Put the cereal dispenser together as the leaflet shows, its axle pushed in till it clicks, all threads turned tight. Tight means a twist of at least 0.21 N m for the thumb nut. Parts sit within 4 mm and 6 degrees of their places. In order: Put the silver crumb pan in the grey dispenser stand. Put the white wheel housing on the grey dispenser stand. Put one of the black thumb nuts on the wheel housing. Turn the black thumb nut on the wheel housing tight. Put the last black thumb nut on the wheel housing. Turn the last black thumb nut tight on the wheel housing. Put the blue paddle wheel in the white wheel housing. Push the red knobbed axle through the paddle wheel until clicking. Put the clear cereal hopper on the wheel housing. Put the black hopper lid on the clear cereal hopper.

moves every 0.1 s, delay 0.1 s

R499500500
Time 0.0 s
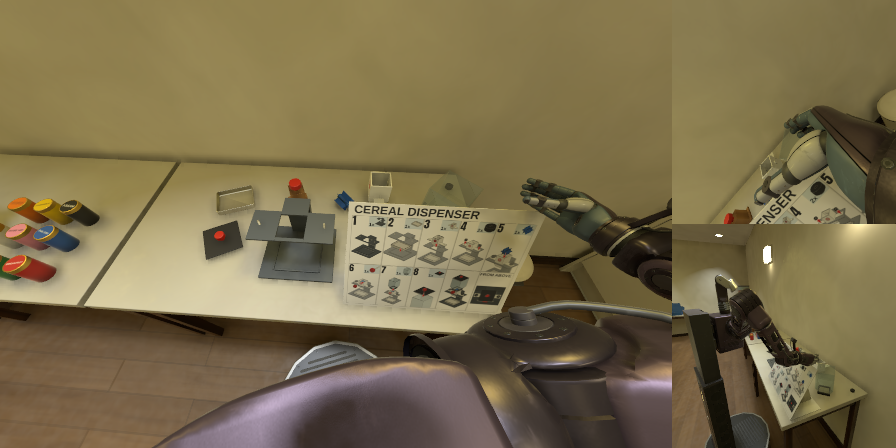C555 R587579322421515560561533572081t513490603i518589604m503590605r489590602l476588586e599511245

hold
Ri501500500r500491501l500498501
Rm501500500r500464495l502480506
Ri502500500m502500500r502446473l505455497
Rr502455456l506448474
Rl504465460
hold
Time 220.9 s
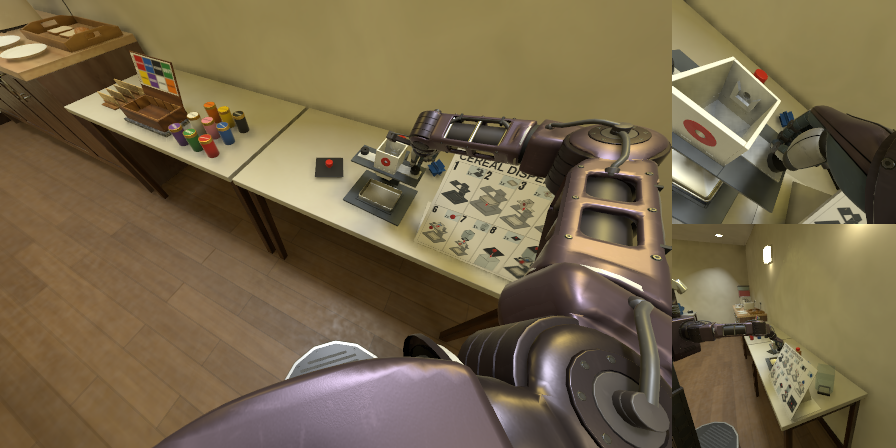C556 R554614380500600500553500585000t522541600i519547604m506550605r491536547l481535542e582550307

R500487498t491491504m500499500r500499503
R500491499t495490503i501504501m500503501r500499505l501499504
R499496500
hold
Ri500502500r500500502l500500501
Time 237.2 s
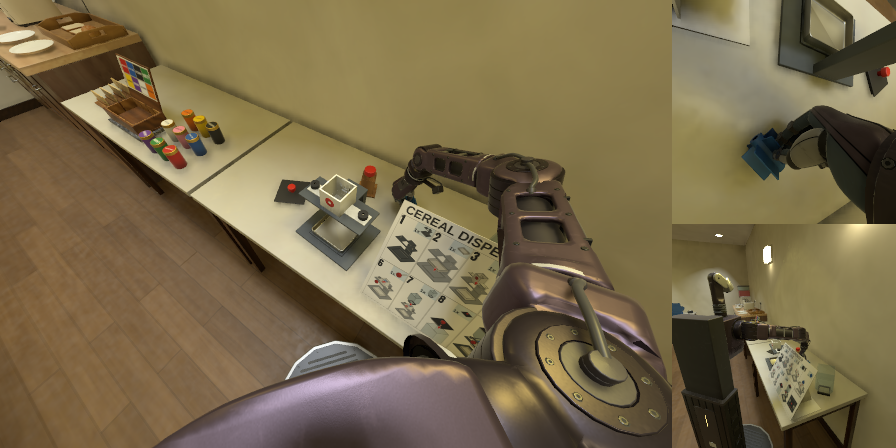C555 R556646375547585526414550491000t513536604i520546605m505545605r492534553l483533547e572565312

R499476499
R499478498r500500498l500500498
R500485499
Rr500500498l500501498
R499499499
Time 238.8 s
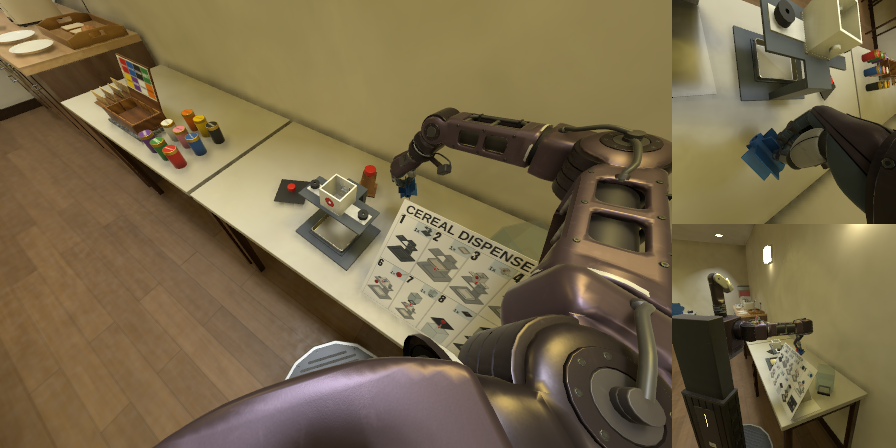C555 R544615365538590520408536512000t513536604i520546605m505545605r492535547l482535542e586550304

R471449476502514510500
R467454478502515510500
R459459480503516511500
R451470483503516512500
R445480486502515512500e486491513
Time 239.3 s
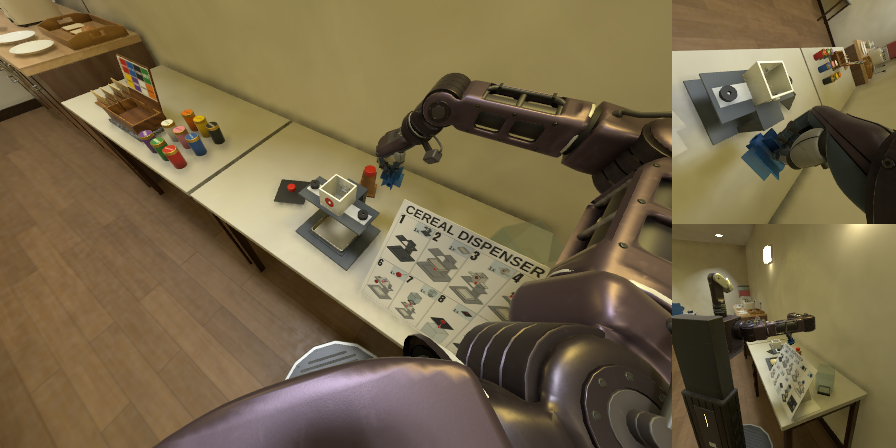C555 R525593354525595517409517539000t513536604i520546605m505545605r492535547l482535542e589544301

R443490489502514511500e478491519
R443496491502513510500
R452502493502511508500
R464506494501508507500
R479511496501505504500
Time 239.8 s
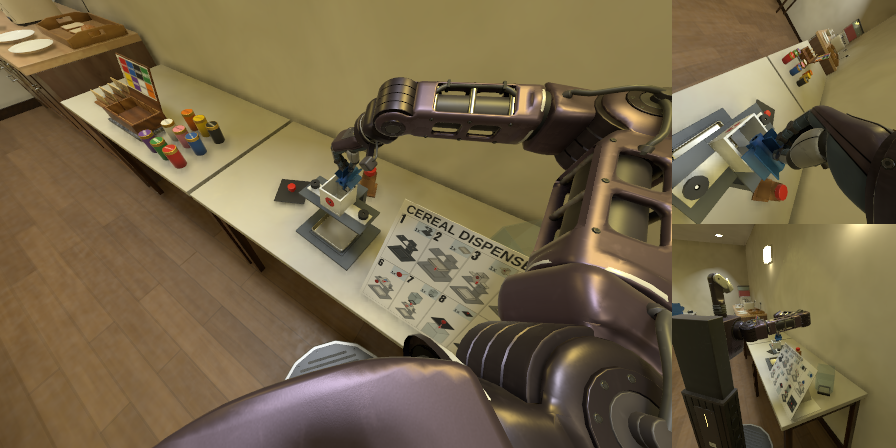C555 R500591350513598516418502557000t513536604i520546605m505545605r492535547l482535542e577542310

R490514498500503502500
R496510498500501501500
hold
hold
hold
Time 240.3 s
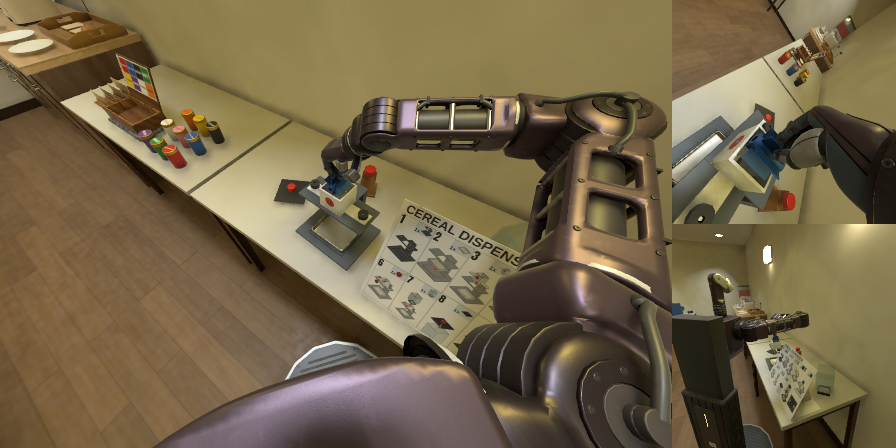C555 R497595350512598516419500559000t513536604i520546605m505545605r492535547l482535542e575544312

R499501500
R499503500t501520490r499501499
R499505499
R500506499
R499506499
R499505499
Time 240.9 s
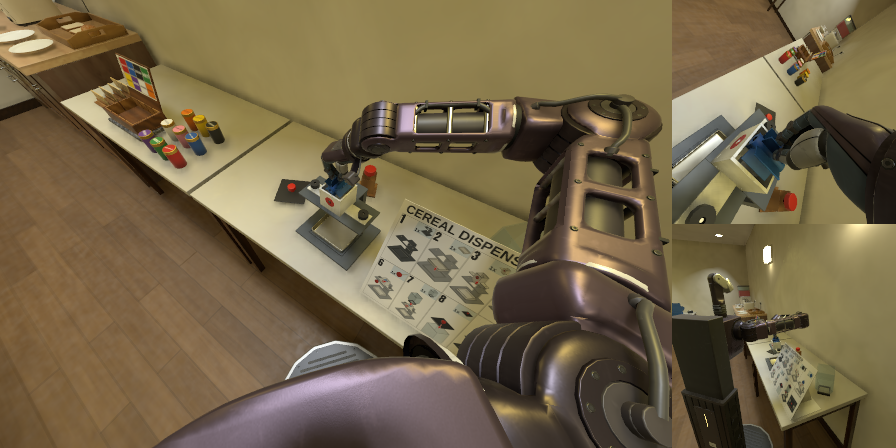C555 R497598350512598516419500559000t513536604i520546605m505545605r491536547l482536542e575545312

R499505499
R499506499
R499506499
R499506499
R500505499
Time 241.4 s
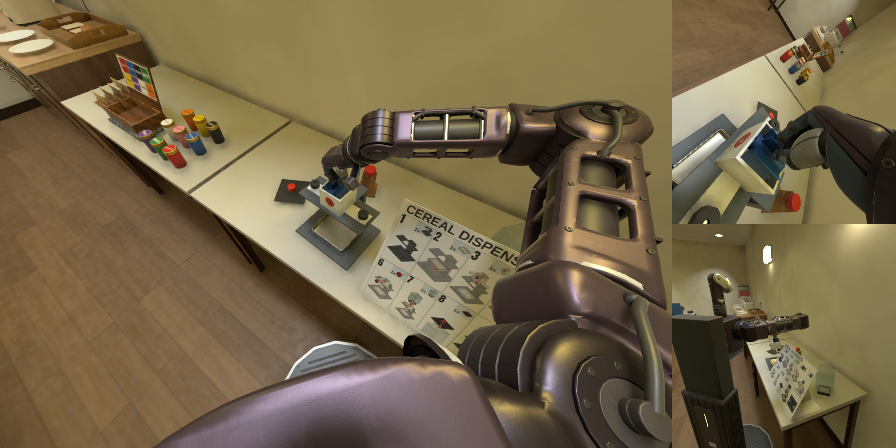C555 R497601350512598516419500559000t513536604i520546605m505545605r491536547l481536542e575547312

R500505499
R499505498
R499506499
R499506499
R499505499
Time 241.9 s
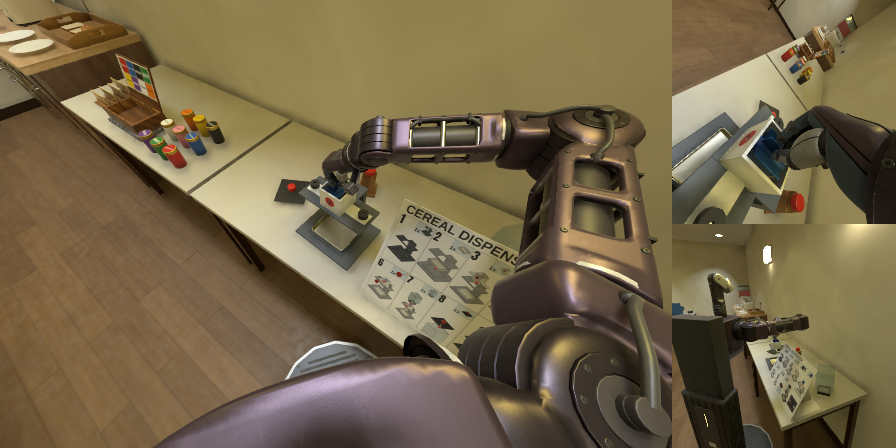C555 R497604350512598516419500559000t513536604i520546605m505545605r491536547l481536542e575549312

R499505499
R499506499
R499505499
hold
R499499499
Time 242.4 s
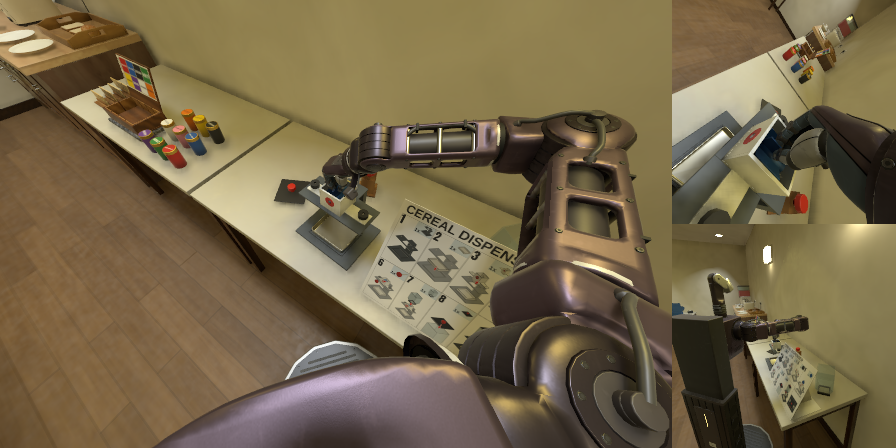C555 R497606350512598516419500559000t512536604i520546605m505545605r491536547l481536542e574550313

hold
hold
hold
hold
hold
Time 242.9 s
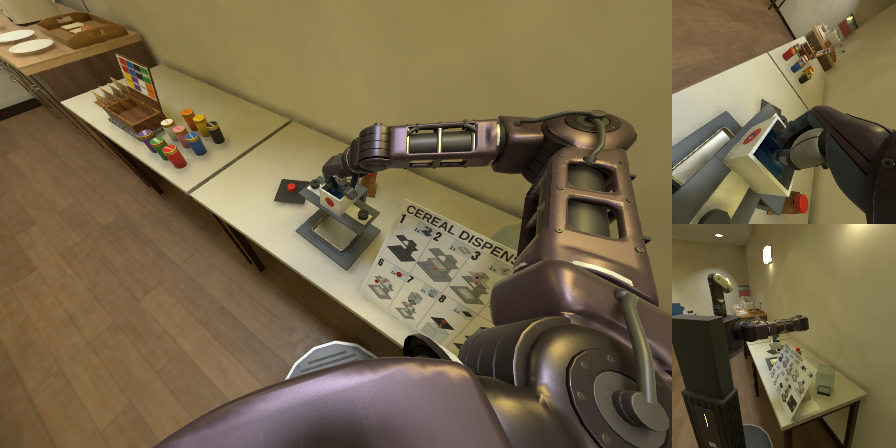C555 R497606350512598516419500559000t512536604i520546605m505545605r491536547l481536542e574550312

Rt501514495i498493497m500493497
R500500499501501501500t500503499i500498499m500498499
R500500499500500500500t500498500i500502500m500501500
R499500499500499500500t500497500i500504500m500504500
R499500499t500494500i500506500m500506500r500500501l500500501
R499499499t500493500i500506501m500507500r500499503l500499503
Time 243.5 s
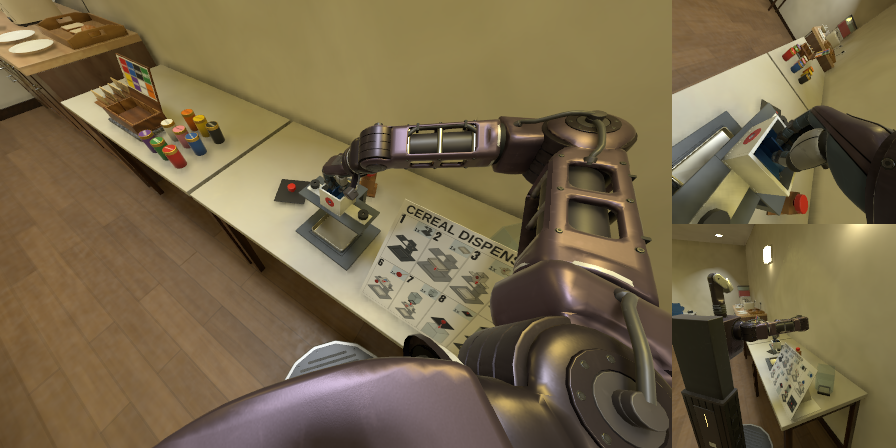C555 R497606350511598516419500558004t512532604i520549605m505549605r491536547l481536542e575550312

R499494499i500502501m500504500r501497504l501497504
R499488499t500497500m500501500r500498505l500499503
R499483499i500499500r500499503l501498503
R500480499r500500502
R500479499r500500502l501499503
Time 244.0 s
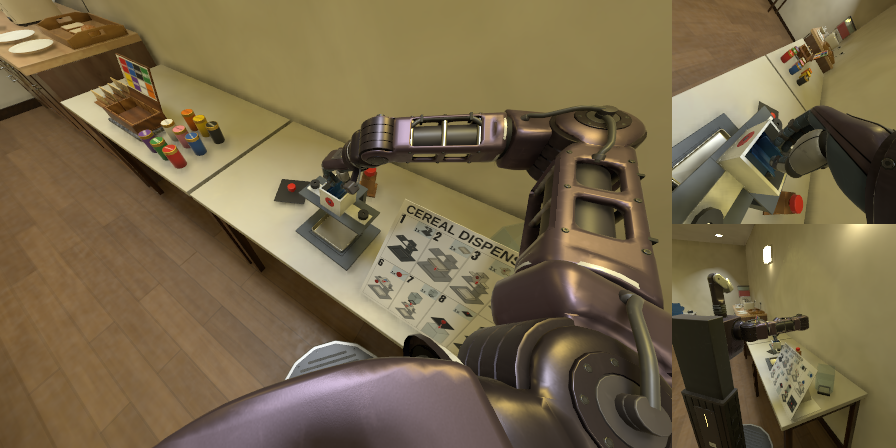C555 R497600350511598516419499558013t512527604i520551606m505552605r492534552l482533547e575547312

R499481499l500500501
R499488499r500500502l500500501
Rl500500501
R499499499r500500502
hold
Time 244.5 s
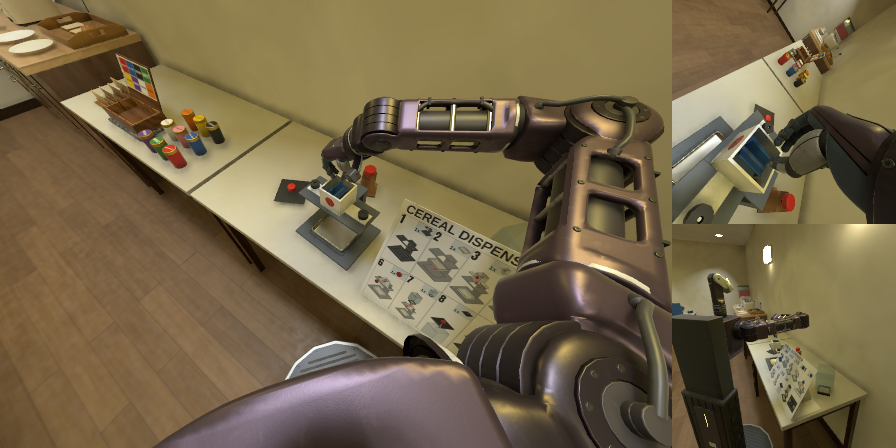C555 R497595350511598516419500558013t512527605i520552606m505552605r492533555l482532549e576545311

hold
R504498508500503500500t500497500i500504500m500503500
R510497518499505501500t500485500i500515500m500515500
R517500530498508503500t500477500i500523500m500522500
R522505537497511503500m500520500
R524513542497513504500
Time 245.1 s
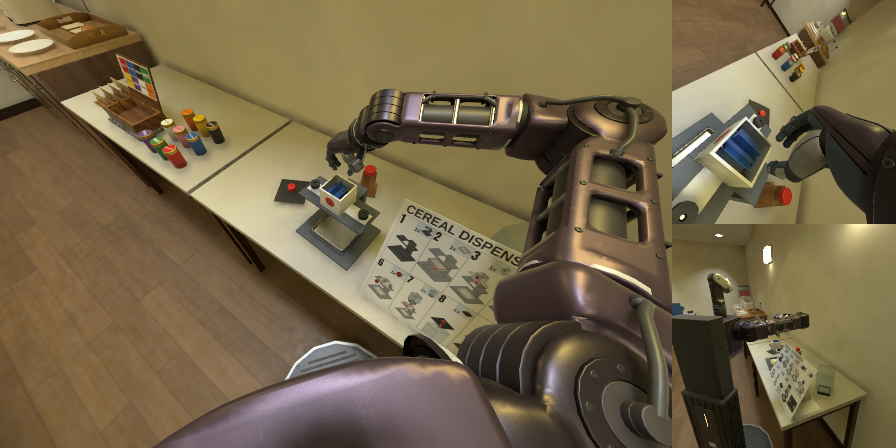C555 R502595359510599513424499565045t512511605i520568606m505568606r492533556l482532550e577546311

R524520543497514504500e496507503
R524527542497513503500
R523530540498513503500i500501500
R523532539498513503500
R522532539498513504500
